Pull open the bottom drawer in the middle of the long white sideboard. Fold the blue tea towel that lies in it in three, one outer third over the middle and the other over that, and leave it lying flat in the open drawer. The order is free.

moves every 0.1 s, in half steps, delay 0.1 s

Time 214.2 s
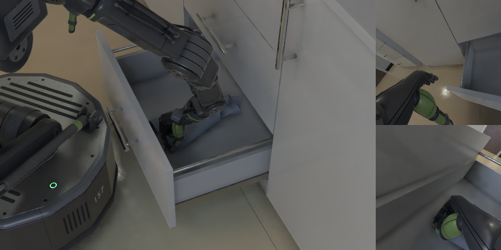C547 R482825531487595470427511567000t516540621i517554622m507544570r490540562l479540556e496712498 L426754589501600500459500409096t515512623i521394624m504394625r487393622l472396602e344737563

Rt500503500i500497500m500500497r500500497l500500498
Rt499501500i499499500m500500497l500500498
Rt500504499i500496499m500500497r500501497l500500498
Rt501510496i502490496m500500497l500501498
Rt501511496i502489496m500500497l500501498
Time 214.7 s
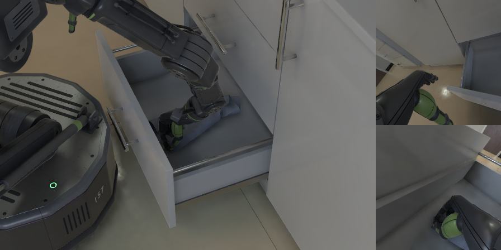C547 R481824531487595470427511567000t516540622i517554623m507544565r490541558l479541553e496712498 L426754589501600500459500409096t515512623i521394624m504394625r487393622l472396602e344737563

Rm500501498r499501498
R500494500m500501498l500501499
R500482500t501512496r500501499
R500468502500502502500i502489496r500502499
R499460506505506506500
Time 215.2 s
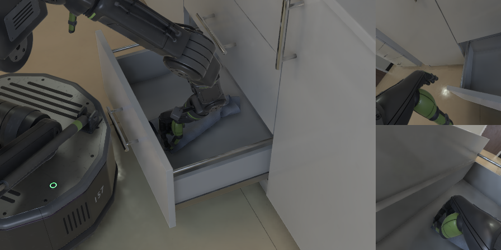C547 R482820531486595471427510568000t516540622i517554623m507545563r490543556l478542551e498709496 L426754589501600500459500409096t515512623i521394624m504394625r487393622l472396602e344737563

R497458510509512507500
R497458512509514511500t501513495i502488495
R497464512509514511500i501488495
hold
R498494502
